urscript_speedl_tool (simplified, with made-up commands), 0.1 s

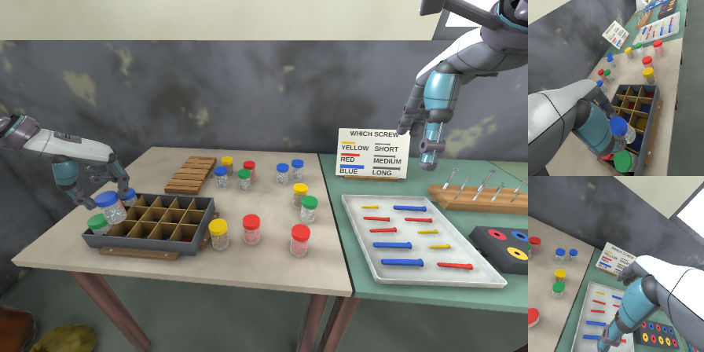R 269 150 341, 0 100 0, 32 0 95, 119, tips 21 -14 152, 30 130 154, 6 130 155. L -363 304 378, 0 100 -1, -77 -1 -64, 23, tips 21 -26 153, 23 -85 154, 9 -55 79. Camera 456, 0 55 84, 100 0 0

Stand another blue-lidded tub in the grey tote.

right: speedl(in_tool([-0.001, 0.000, 0.000, 0.00, 0.00, 0.00]), a=5)
right: rq_move(0)
right: set_thumb([0.000, 0.000, 0.000])
right: set_index([0.000, 0.000, 0.000])
right: set_middle([0.000, 0.000, 0.000])
left: speedl(in_tool([0.004, 0.000, 0.146, 0.00, 0.00, 0.00]), a=5)
left: rq_move(239)
left: set_thumb([0.000, 0.000, 0.000])
left: set_index([0.000, 0.000, 0.000])
left: set_middle([0.000, 0.000, 0.000])
